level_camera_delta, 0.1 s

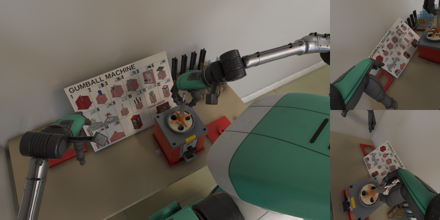R 71 615 444, 0 100 0, -92 0 40, 24, tips 15 27 125, 24 67 125, 6 67 126, -10 41 65, -22 40 58. L -226 608 300, -1 100 0, 9 0 -100, 96, tips 15 16 121, 21 -108 123, 4 -110 123, -13 -111 119, -28 -108 100. Base. Camera 925, 1 83 56, 100 -1 0

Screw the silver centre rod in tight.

R500499502500448501499t500500500i500500500m500500500r500500500l501500501 L500500500t500500500i500496497m500500500r500500500l500500500 B500500500
